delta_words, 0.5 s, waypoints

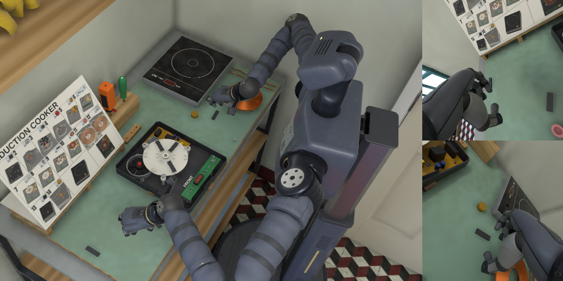R 152 1365 1214, 9 99 14, -88 1 48, 31, tips 16 13 112, 16 75 108, 6 44 74, -10 40 66, -22 39 59. L -119 1291 651, 0 100 0, 98 0 -19, 14, tips 18 -26 107, 17 -67 108, 6 -44 74, -10 -40 66, -21 -39 59. Base. Camera 2253, 7 79 61, 100 -8 0

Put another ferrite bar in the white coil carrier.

R left 15 down 20 away 15 tipnear 8 ccw 5 tipleft 5 close 23t502516495i502488500m500500500r500500499l501500500 L left 1 tipaway 0 close 1t500500500i500500500m500500500l500500500 B500500500
